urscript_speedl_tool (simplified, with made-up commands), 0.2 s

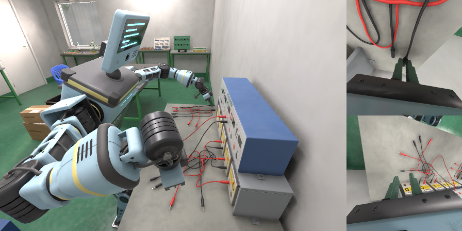R -11 378 304, 8 94 33, -25 -30 92, 28. L 309 605 1194, 52 85 -8, 13 2 99, 11. Base. Camera 1444, -1 51 86, 100 3 0

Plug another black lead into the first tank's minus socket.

right: speedl(in_tool([0.000, 0.000, 0.000, 0.00, 0.00, 0.00]), a=5)
right: rq_move(191)
left: speedl(in_tool([-0.043, -0.176, -0.180, 0.00, 0.00, 0.00]), a=5)
left: rq_move(255)
set_base([0.000, 0.000, 0.00])
